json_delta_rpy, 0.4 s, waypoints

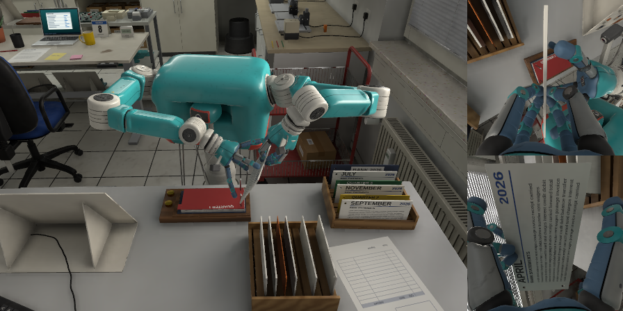R 419 217 958, 8 86 -50, -73 -29 -61, 126, tips 0 -95 108, 95 0 109, 0 95 109, -95 0 108. L 421 247 1003, -4 -50 -87, 65 -67 36, 5, tips 0 9 122, 9 0 122, 0 -9 122, -8 0 123. Base. Camera 1230 325 1583, -80 -17 -57, -19 98 -2

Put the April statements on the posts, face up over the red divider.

{"right": {"position": {"x": 0.6, "y": 16.1, "z": -7.3}, "rotation": {"roll": 2.4, "pitch": -1.3, "yaw": 0.0}, "thumb": {"thumb_x": 0.0, "thumb_y": 15.0, "thumb_z": 11.0}, "index": {"index_x": -17.5, "index_y": 0.0, "index_z": 11.6}, "middle": {"middle_x": 0.0, "middle_y": -14.1, "middle_z": 9.7}, "ring": {"ring_x": 14.0, "ring_y": 0.0, "ring_z": 9.7}}, "left": {"position": {"x": 0.0, "y": 0.1, "z": 0.2}, "grip": 0.00, "thumb": {"thumb_x": 0.0, "thumb_y": -7.8, "thumb_z": -4.7}, "index": {"index_x": -13.4, "index_y": 0.0, "index_z": -7.4}, "middle": {"middle_x": 0.0, "middle_y": 12.0, "middle_z": -7.2}, "ring": {"ring_x": 14.7, "ring_y": 0.0, "ring_z": -8.9}}}
